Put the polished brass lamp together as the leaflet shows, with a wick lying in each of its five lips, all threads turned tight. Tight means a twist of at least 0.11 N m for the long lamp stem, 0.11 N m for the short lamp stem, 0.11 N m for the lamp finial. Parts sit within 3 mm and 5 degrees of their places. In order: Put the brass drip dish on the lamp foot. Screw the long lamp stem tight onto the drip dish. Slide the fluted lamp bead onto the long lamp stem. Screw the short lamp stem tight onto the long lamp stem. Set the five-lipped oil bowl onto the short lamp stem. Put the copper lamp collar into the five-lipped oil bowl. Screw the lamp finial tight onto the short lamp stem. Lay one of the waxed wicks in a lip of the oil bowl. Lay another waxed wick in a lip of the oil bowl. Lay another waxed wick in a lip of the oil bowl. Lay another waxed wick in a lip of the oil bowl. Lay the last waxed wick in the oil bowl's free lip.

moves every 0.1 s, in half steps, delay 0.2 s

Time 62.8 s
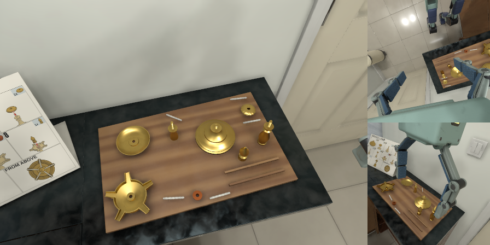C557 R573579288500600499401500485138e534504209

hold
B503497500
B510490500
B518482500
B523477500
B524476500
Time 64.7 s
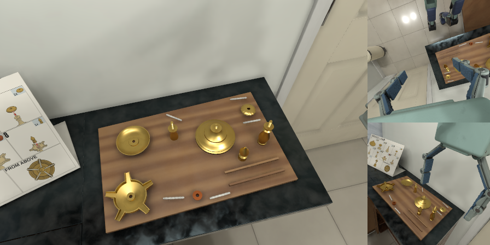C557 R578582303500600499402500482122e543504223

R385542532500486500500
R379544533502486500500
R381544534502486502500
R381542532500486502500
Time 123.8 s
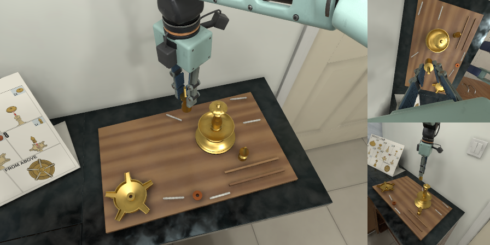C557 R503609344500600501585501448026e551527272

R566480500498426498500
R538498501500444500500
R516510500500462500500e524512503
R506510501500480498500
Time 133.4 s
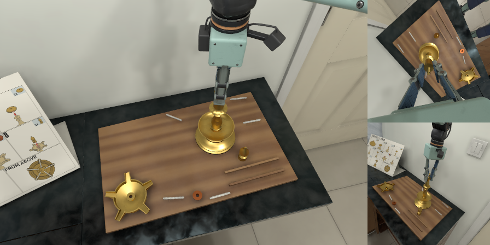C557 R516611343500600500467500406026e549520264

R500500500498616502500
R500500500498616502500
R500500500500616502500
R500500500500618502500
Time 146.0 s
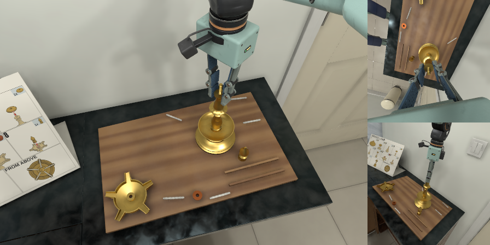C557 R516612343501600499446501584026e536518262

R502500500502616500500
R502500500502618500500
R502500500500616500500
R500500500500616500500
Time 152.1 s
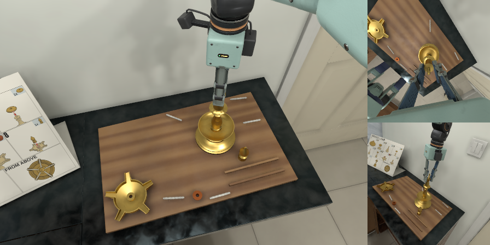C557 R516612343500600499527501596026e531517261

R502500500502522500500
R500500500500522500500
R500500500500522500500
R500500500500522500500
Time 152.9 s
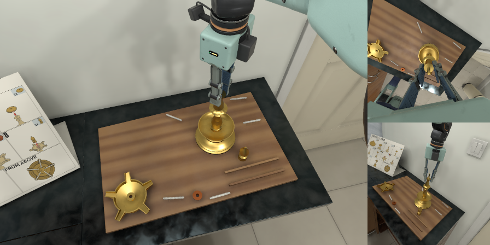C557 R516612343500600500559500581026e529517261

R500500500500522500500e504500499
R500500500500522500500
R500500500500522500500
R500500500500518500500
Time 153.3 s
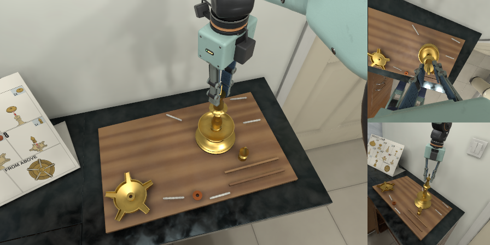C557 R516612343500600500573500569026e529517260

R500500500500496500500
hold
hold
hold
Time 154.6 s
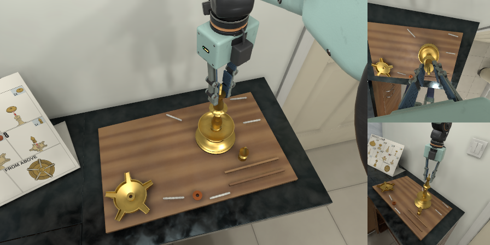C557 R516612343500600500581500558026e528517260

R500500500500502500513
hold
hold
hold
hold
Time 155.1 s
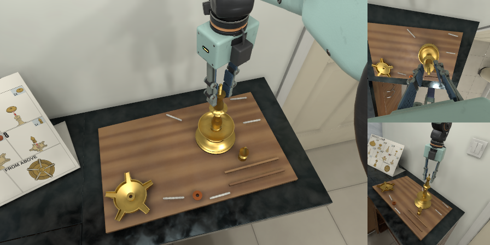C557 R516612343500600500582500557039e528517260

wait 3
R500494500
R500490498
R505488495
R511490491500496500500
R518500484500478500500
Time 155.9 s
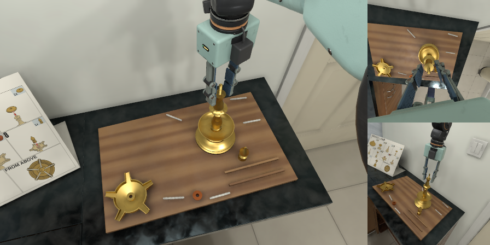C557 R516611343500600500582500557039e528516259

R525512477500454500506
R530524471500424500500
R534532466500402498500
R539540464500394498500
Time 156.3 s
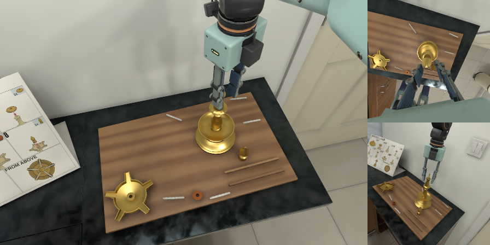C557 R520612339500600500565500576043e532514256

R539542464500392498500
R536546466500392498500
R532550470500392500500
R525552477500394500500e532504506
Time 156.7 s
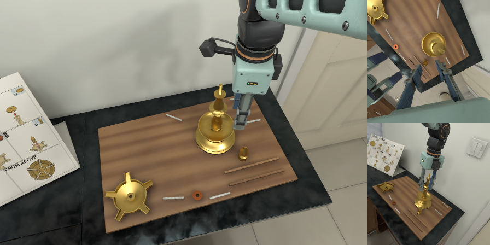C557 R529622330500600500479500598045e537512252

R520550482500394498500e533508512
R513544490500394498500
R507540495500396498500
R502534496500400500500
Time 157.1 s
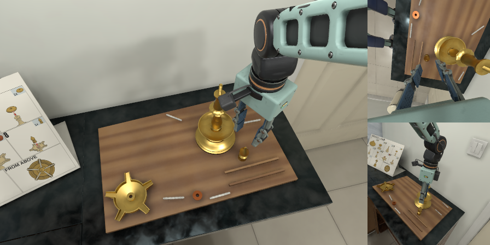C557 R534632326500600500420500560045e544513254

R500524500500410500500
R500518500500430500500
R498512500500454498500
R500504500500478500500
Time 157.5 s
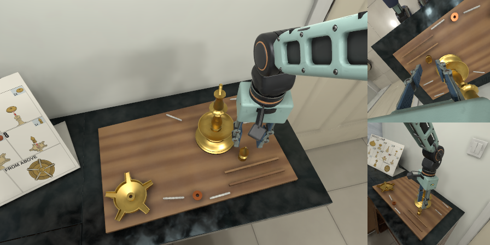C557 R534639326500600500401500487045e548516257

R500500500500492500500
hold
hold
hold
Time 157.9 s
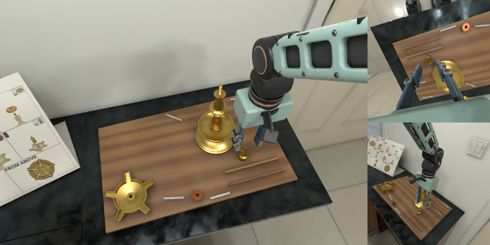C557 R534640326500600500403500477045e549516258

R500510498
R498522498
R498540500
R500552500
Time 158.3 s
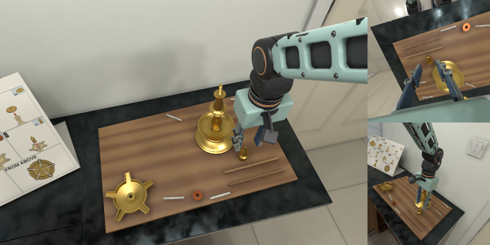C557 R534641325500600500403500477045e549517259

R500554500
R500544500
R500530500
R500518500
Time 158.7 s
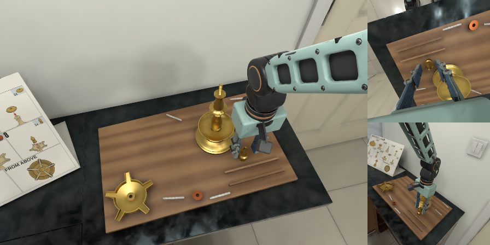C557 R534652325500600500403500477045e550521265

hold
hold
hold
hold
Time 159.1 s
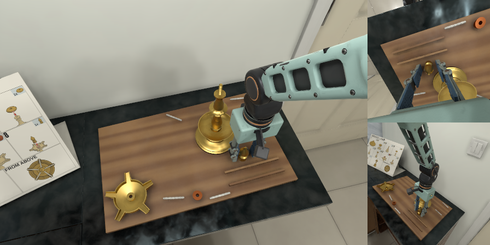C557 R534655325500600500403500477045e550522266

hold
R500500500500500500467
hold
hold
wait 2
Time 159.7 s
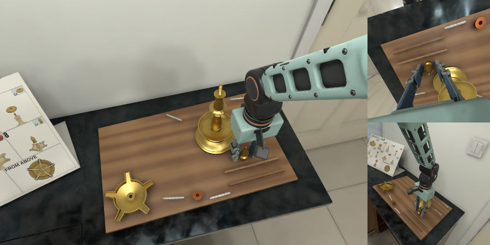C557 R534655325500600500403500477028e550522266

hold
hold
hold
R498488498
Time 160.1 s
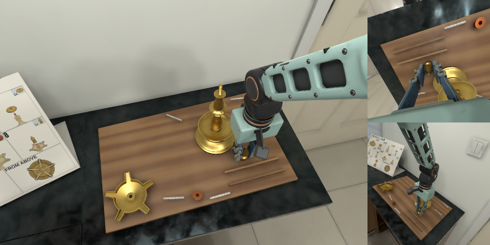C557 R534655325500600500403500477025e550522266

R489476495
R460470481
R430472467e473480476
R410484459
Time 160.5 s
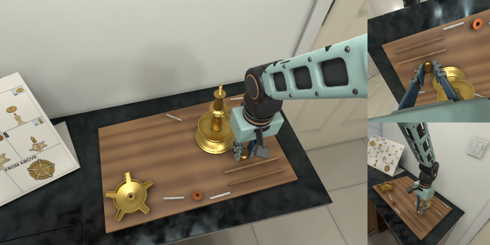C557 R532652324500600500403500477025e547519263

R407496456
R422514464
R445526475
R471528486
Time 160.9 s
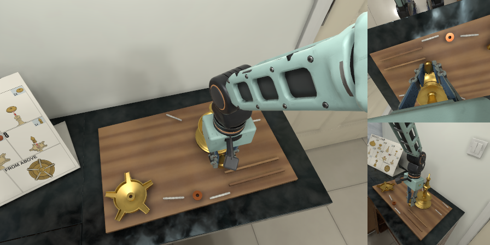C557 R513650316501600501403501477025e539517261

R491522495
R500512500
hold
hold
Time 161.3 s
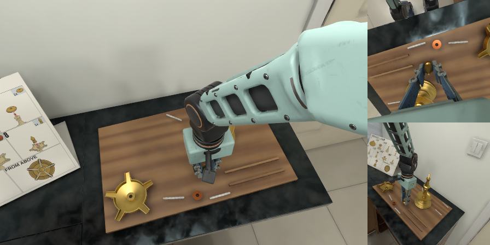C557 R507655313500600500403500477025e537519264

R502502500500500500520
hold
R500502500
hold
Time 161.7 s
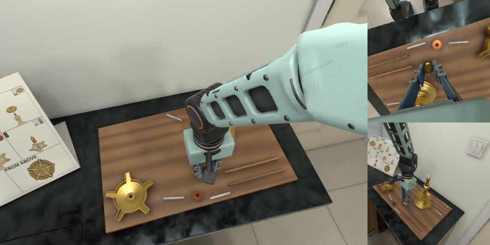C557 R508656313500600500403500477030e537519264

hold
hold
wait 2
R500484500
R500464500
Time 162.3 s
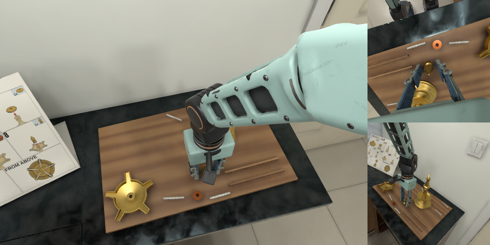C557 R507655313500600500403500477045e537519264

R502438500500492500500
R498424500500480500540
R483436494500468500540
R460460485498460500540
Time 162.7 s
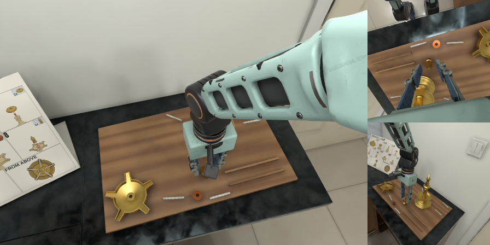C557 R507642313500600501406500467052e538514256

R429492473498456500540
R400516465500456500540
R386530460500456500540e463520536
R384534457500456500528e459526541
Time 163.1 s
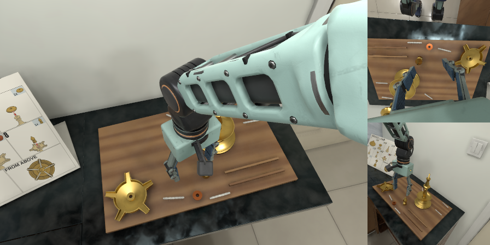C557 R493640308500600500419500441098e534514255

R384534457500456500500
R386534458500458500500
R404532464500460502500
R425530473500464502500
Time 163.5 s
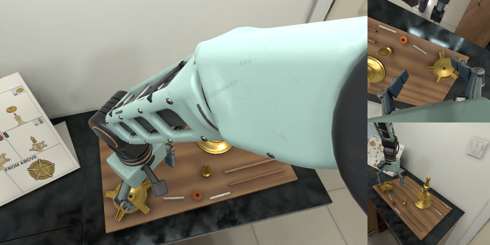C557 R464649298501600500446501416126e523520264

R456528484500472502500
R481524494500482502500
R496512498
hold
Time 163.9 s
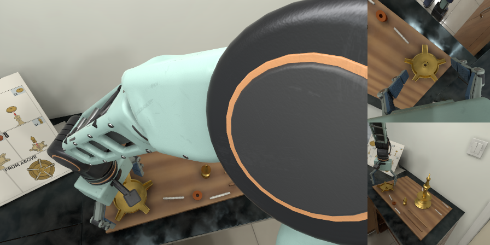C557 R456654295501600500463500407126e516526269

hold
hold
hold
R502512502
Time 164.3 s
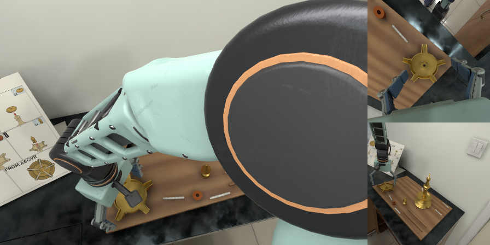C557 R456654295500600500463500407126e516526269

R505522505
R503522504
R502518502
R500510500
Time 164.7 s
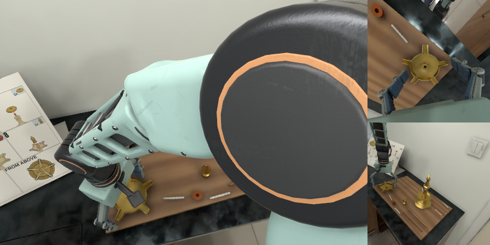C557 R457658296500600500463500407126e515527271

R500504500
hold
R500500500500500500469
hold
hold
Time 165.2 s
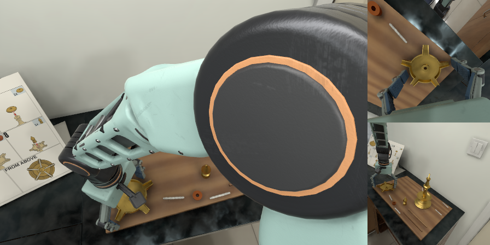C557 R457659296500600500463500407125e515528272

hold
hold
hold
hold
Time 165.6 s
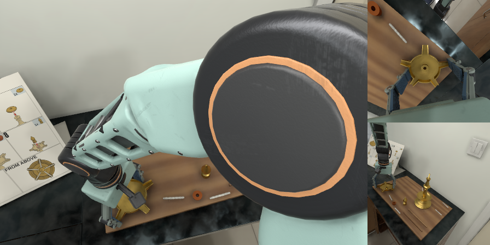C557 R456659296500600500463500407108e515528272

hold
R500482500
R502458502
R504422502
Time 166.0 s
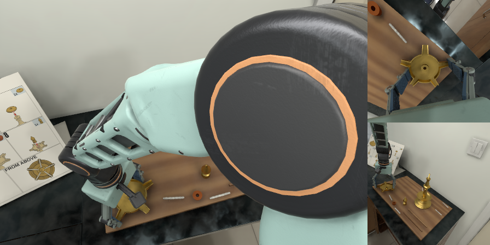C557 R457658296500600500463500407108e515527271

R509390507500504500500
R522376519500508500500
R536378531500510500500e548460452
R553390543500510500500e547470460
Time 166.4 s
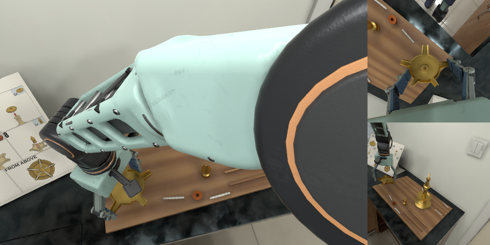C557 R459637298500600500460500408108e523518261

R568400557500510500500
R579414564500510500500
R586424571500512498500
R590432574500512498500
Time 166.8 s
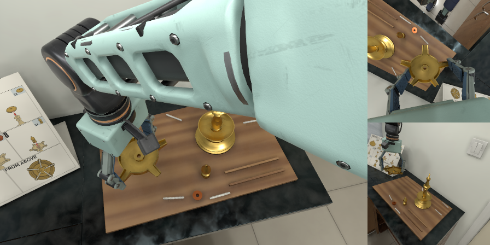C557 R473615309499600500453500412108e533512253

R590436574500510498500
R591432576500510498500
R592436574500510498500
R590448574502512500500
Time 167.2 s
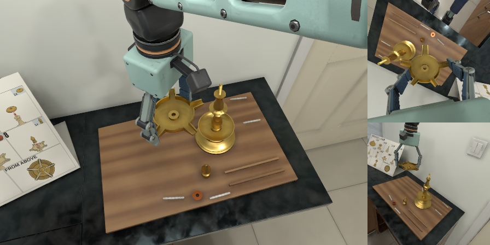C557 R493600325500600500446500416108e539512252

R586464569502512500500
R566496553500510498500
R544524536500508498500
R518534516502506498500
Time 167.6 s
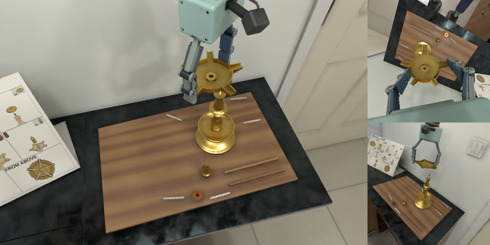C557 R511593339500600499439499421108e544516258

R505528505502506498500
R498516498
hold
hold
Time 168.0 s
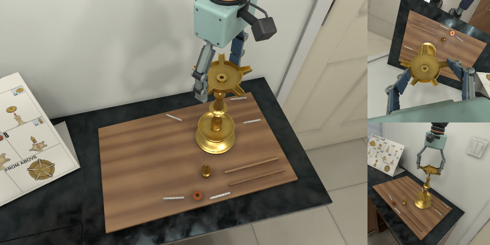C557 R514599342500600500436500423108e544517260

hold
hold
R500498500
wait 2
R500500500
R502502498
R502504498
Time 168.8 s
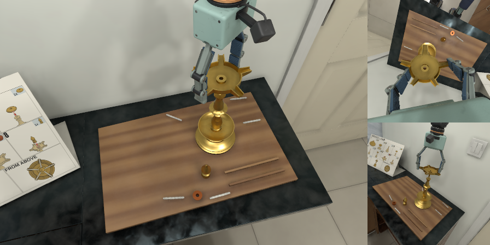C557 R514599342500600500436500423108e544517260

R500506498
R500508498
R500508500
R500506500e508504503
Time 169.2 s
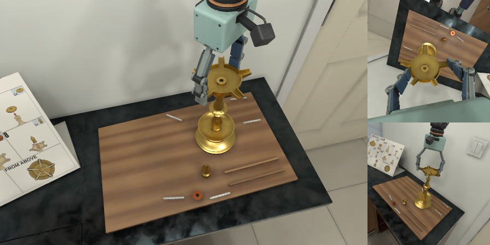C557 R514601341500600500436500423108e544517260

R500508500
R500508500
R500508500
R500506500
